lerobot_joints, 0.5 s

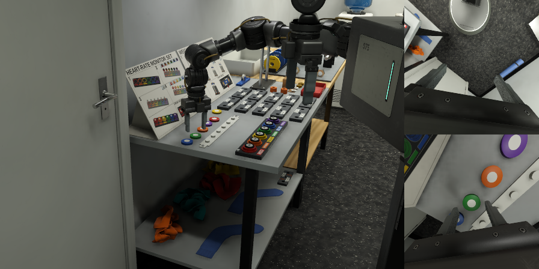R joints 88 53 -112 68 -68 7 -4, 541 -534 43, 0 0 -100, -94 -34 0, 60. L joints 155 13 -124 125 -39 42 -158, 372 110 385, 0 0 -100, 0 100 0, 110. Torso joints 746. Base. Camera 696 990 656, -11 -92 -39, -99 11 2
{"right_j1.pos": 88.0, "right_j2.pos": 53.0, "right_j3.pos": -111.6, "right_j4.pos": 67.8, "right_j5.pos": -67.9, "right_j6.pos": 7.5, "right_j7.pos": -3.7, "right_grip.pos": 55, "left_j1.pos": 154.7, "left_j2.pos": 13.1, "left_j3.pos": -124.4, "left_j4.pos": 125.4, "left_j5.pos": -39.5, "left_j6.pos": 42.5, "left_j7.pos": -157.5, "left_grip.pos": 100, "t1.pos": 745.7, "forward.pos": 0.0, "left.pos": 0.0, "turn_left.pos": 0.0}

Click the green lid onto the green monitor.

{"right_j1.pos": 84.7, "right_j2.pos": 51.9, "right_j3.pos": -111.6, "right_j4.pos": 65.4, "right_j5.pos": -65.1, "right_j6.pos": 7.5, "right_j7.pos": -4.3, "right_grip.pos": 55, "left_j1.pos": 154.7, "left_j2.pos": 13.1, "left_j3.pos": -124.4, "left_j4.pos": 125.5, "left_j5.pos": -39.4, "left_j6.pos": 42.5, "left_j7.pos": -157.5, "left_grip.pos": 100, "t1.pos": 745.7, "forward.pos": -0.1, "left.pos": 0.0, "turn_left.pos": 0.0}
